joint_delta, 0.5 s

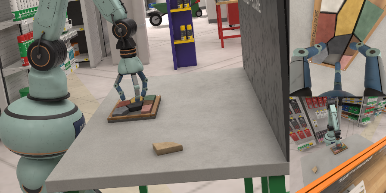R joints 10 6 138 3 27 -4, 289 -55 61, 0 0 -100, 99 -16 0, 71, tips 0 -44 147, 38 22 147, -38 22 147. Torso joints 255. Base. Camera 574 -1773 485, -14 96 -24, 99 11 -13

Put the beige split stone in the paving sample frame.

R647572390538546554504t500498500i502501500m498501500
